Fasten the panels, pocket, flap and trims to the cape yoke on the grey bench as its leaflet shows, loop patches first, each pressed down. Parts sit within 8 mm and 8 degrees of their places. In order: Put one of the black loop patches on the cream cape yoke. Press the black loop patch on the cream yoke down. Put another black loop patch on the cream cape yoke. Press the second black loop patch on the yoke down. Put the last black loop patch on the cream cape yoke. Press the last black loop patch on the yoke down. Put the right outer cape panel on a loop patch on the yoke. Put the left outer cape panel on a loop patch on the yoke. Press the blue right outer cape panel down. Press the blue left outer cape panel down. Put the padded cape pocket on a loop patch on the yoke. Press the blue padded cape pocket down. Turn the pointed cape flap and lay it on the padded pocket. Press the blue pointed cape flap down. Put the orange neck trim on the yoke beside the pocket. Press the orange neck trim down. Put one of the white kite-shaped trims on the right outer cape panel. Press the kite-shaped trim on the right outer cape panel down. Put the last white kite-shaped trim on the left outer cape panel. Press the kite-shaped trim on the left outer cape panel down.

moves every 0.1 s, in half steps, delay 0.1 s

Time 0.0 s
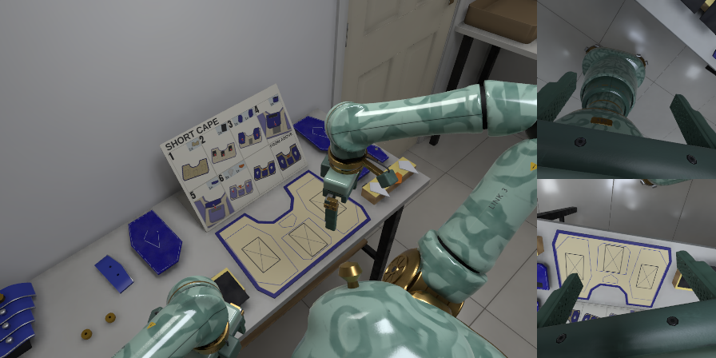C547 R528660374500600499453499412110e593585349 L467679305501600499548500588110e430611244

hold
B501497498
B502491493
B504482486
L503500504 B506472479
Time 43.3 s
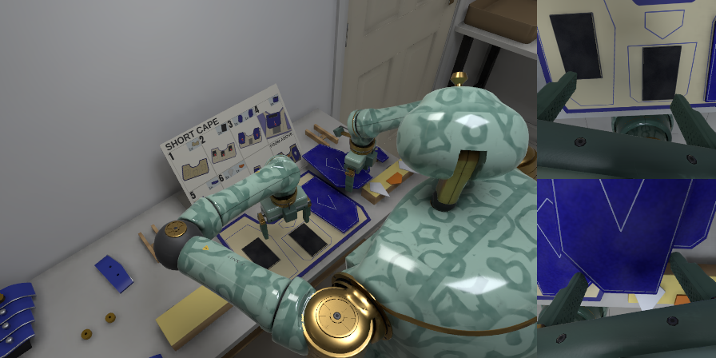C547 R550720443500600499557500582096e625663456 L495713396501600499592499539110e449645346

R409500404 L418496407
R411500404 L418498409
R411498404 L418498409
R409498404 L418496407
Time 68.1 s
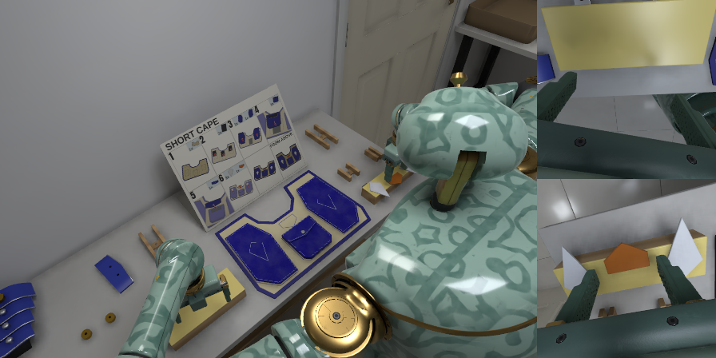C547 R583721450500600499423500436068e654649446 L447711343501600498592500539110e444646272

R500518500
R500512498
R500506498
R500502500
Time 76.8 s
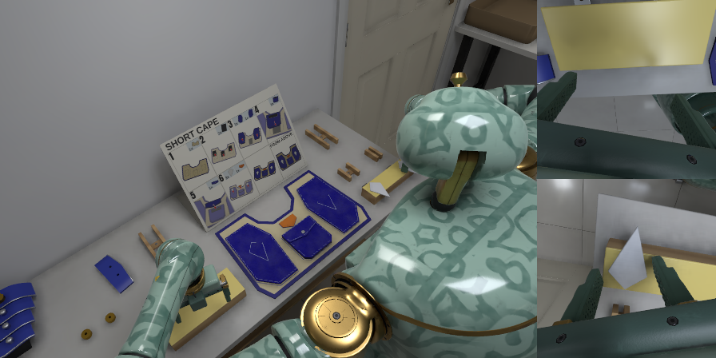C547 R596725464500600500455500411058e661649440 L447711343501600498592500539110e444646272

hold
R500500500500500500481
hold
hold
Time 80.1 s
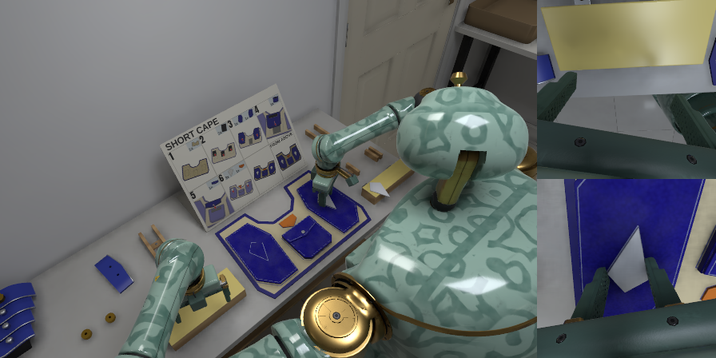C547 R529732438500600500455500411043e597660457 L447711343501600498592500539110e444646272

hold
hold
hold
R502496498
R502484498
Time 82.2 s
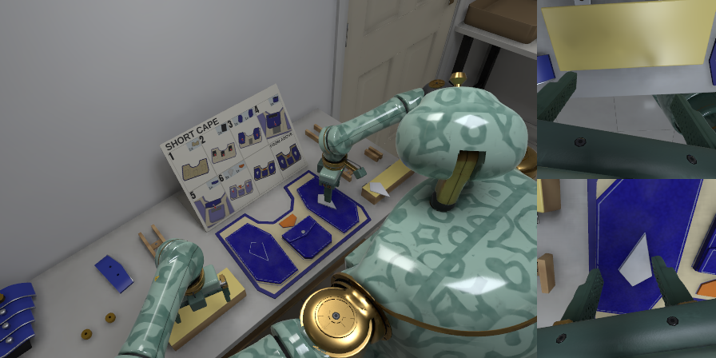C547 R537722438500600500455500411058e609653459 L447711343501600498592500539110e444646272

R603490511
R602498510
R590500509500502498500
R574500508
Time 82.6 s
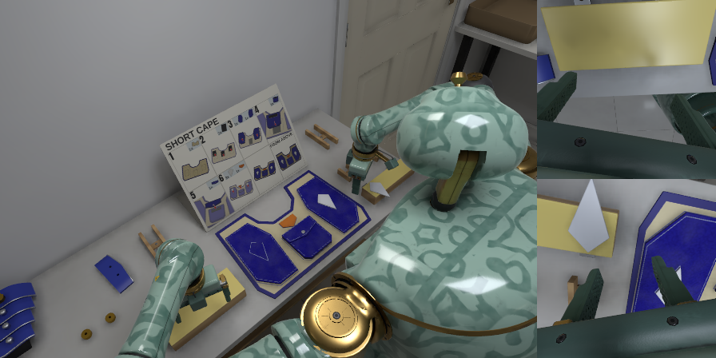C547 R556720440499600500455500411058e626651457 L447711343501600498592500539110e444646272

R551500507
R533500503
R516500502
hold
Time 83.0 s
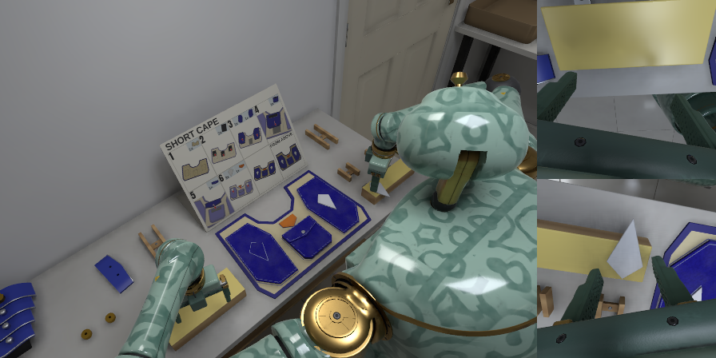C547 R568720441500600500454500411058e639651453 L447711343501600498592500539110e444646272

hold
hold
R502512498
R502524498
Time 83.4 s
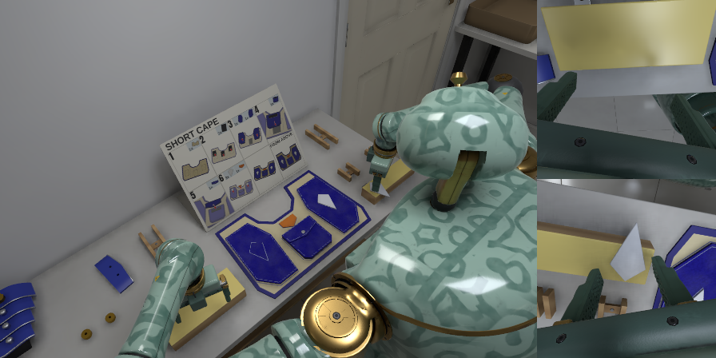C547 R569720442500600500454500411058e639651453 L447711343501600498592500539110e444646272

R502526498
R502520500
R502512500
R500506500
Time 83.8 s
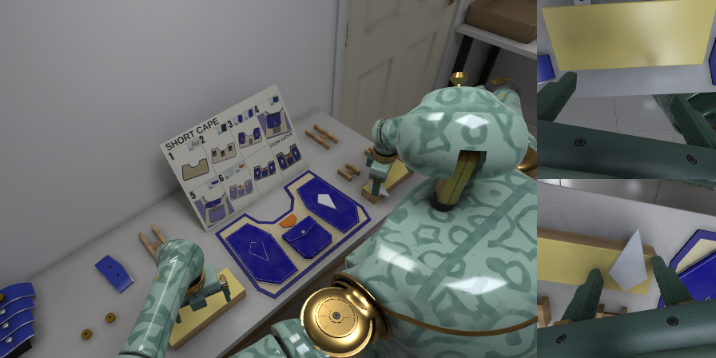C547 R569726441500600500454500411058e639653453 L447711343501600498592500539110e444646272

hold
R502500500500500500482
hold
hold
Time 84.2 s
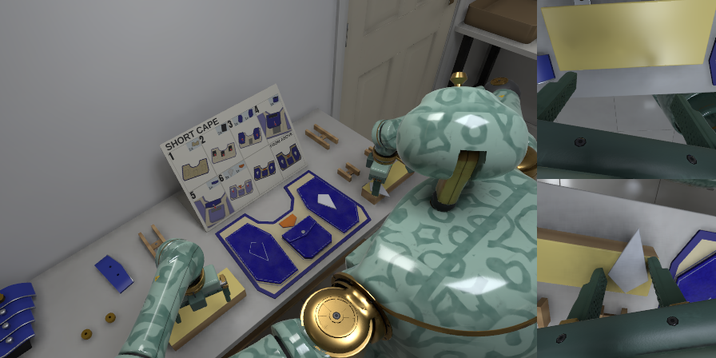C547 R569726441500600500454500411043e639653453 L447711343501600498592500539110e444646272

hold
R498498498
R487484492500500500495
R471468484
R439468468
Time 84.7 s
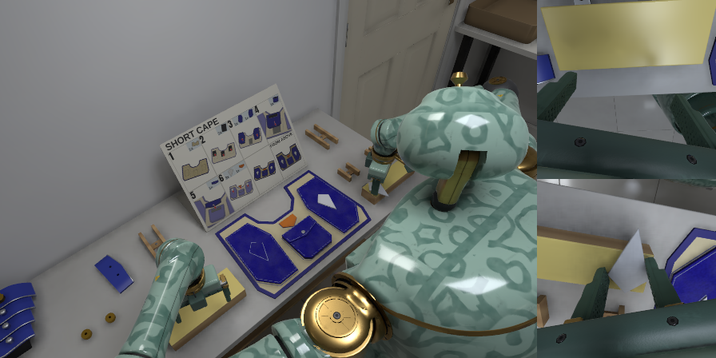C547 R567724440500600500454500411043e638653454 L448711343501600498592500539110e444646272

R411478454
R396488448
R393496445
R395498444
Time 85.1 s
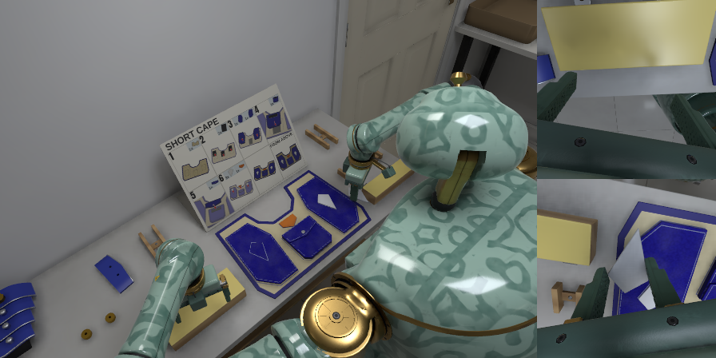C547 R548720431501600500454501411043e617652459 L447711343501600498592500539110e444646272

R395498446
R395500446
R395500446
R395498444
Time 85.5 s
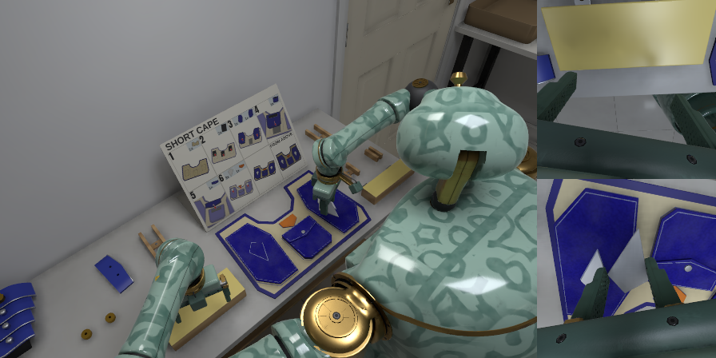C547 R525720419501600500454501411043e589652456 L447711343501600498592500539110e444646273

R393498447
R393500447
R395500446
R395504446
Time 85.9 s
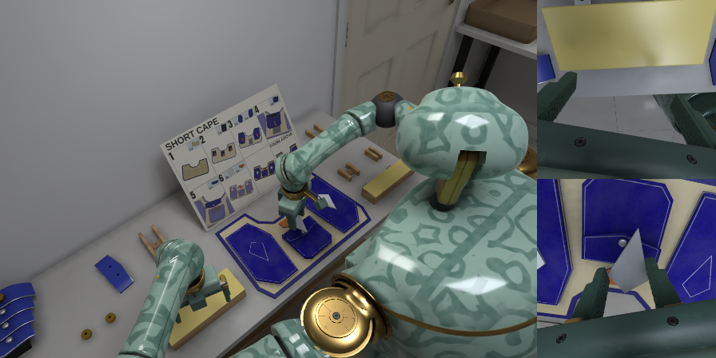C547 R499720406502600500454501411043e561653442 L447711343501600498592500539110e444646273

R400510450499498504500
R415520458
R435526467500500502500
R454526478
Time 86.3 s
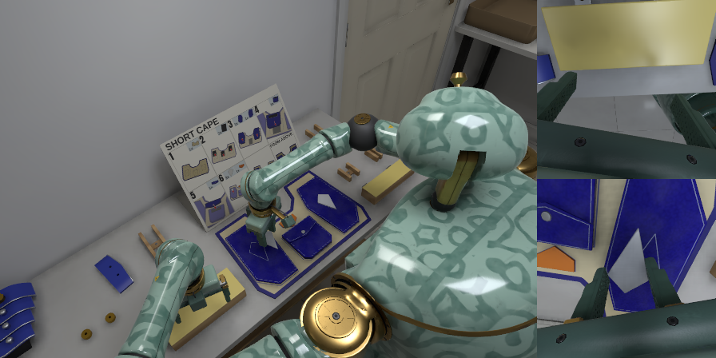C547 R482723397501600500455500411043e548656429 L447711343501600498592500539110e444646273

R472520490
R490512497
hold
hold
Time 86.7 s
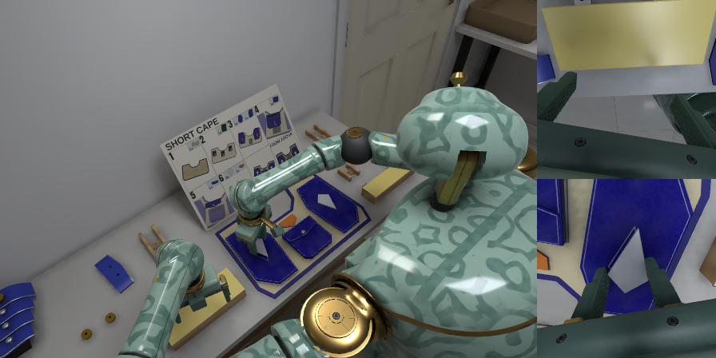C547 R477726394500600500455500411043e543659421 L447711343501600498592500539110e444646272

hold
R498512502
R499524504
R498526502
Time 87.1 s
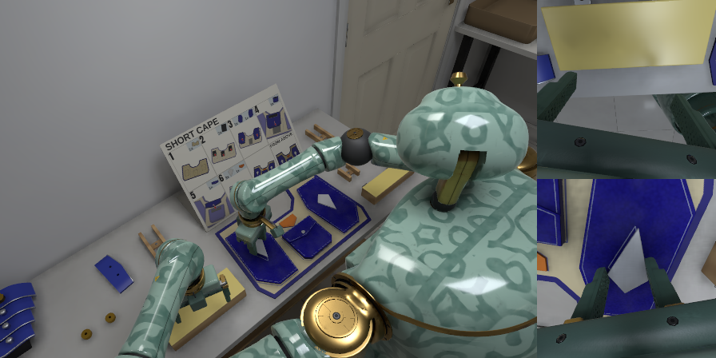C547 R477728395500600500455500411043e543660421 L447711343501600498592500539110e444646272

R498520502
R500512500
R500506500
R500504500
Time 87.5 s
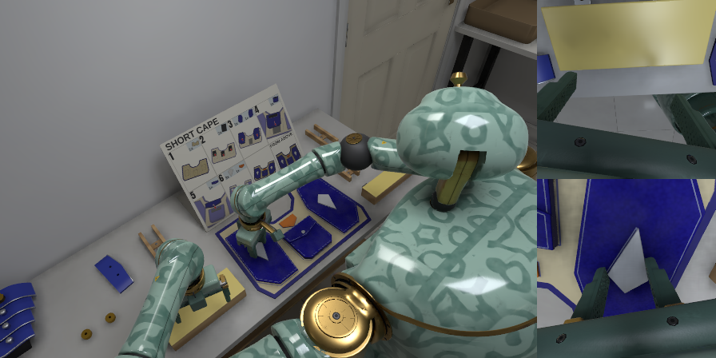C547 R476732395500600500455500411043e543663419 L447711343501600498592500539110e444646272

R502502500502502500525
hold
R500498500500500500500
hold
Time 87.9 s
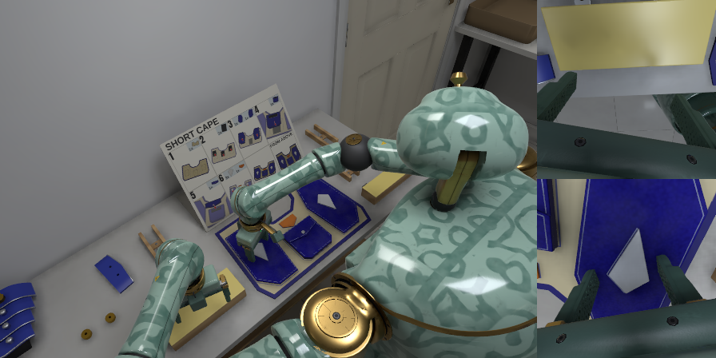C547 R476733395500600501454501411068e543663419 L447711343501600498592500539110e444646272

R500496500
R502484500
R502472500500500500460
R498482498500500500460
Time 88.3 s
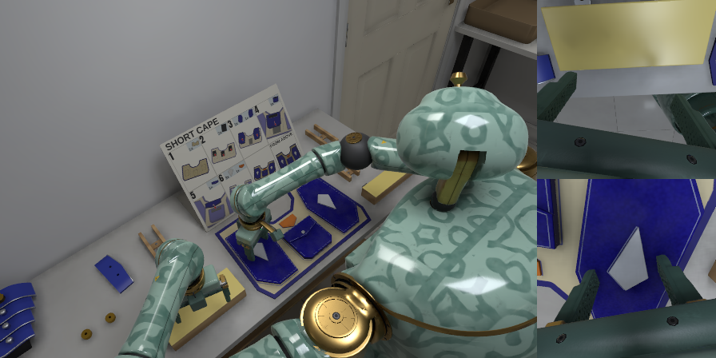C547 R476730395500600501454501411065e543662419 L447711343501600498592500539110e444646272

R495498497500500500464
R497510496
R500516498
R502518500
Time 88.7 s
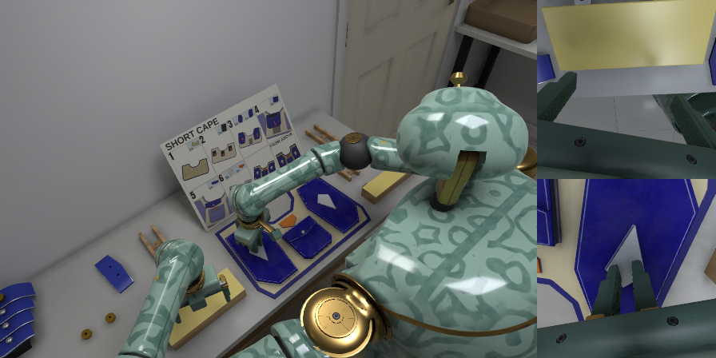C547 R476731395500600501454501411014e543661419 L447711343501600498592500539110e444646272

R502518500
R502514500
hold
hold
R502498500
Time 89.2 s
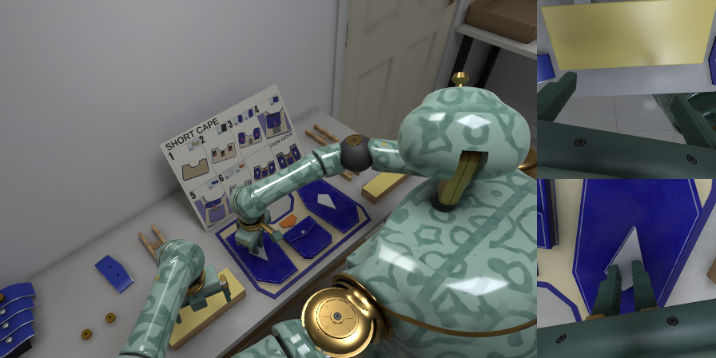C547 R476732395500600501454500411014e543663418 L448711343501600498592500539110e444646273

R502478500500500500540
R508446497500500500540
R520422497500500500540
R536420495500500500540
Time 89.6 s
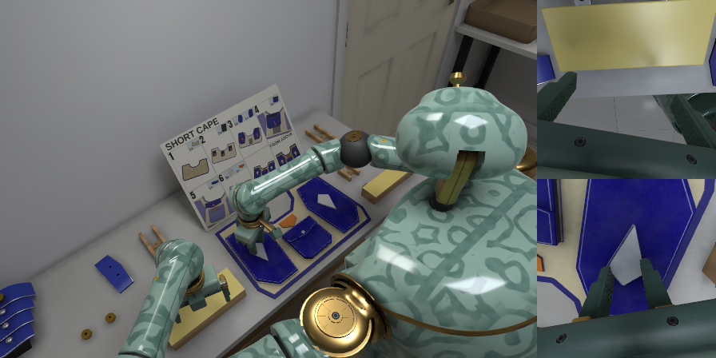C547 R476727394500600501454501411047e543659420 L447711343501600498592500539110e444646272

R550430495500500500540
R566442493500500500524
R574454491
R568464492
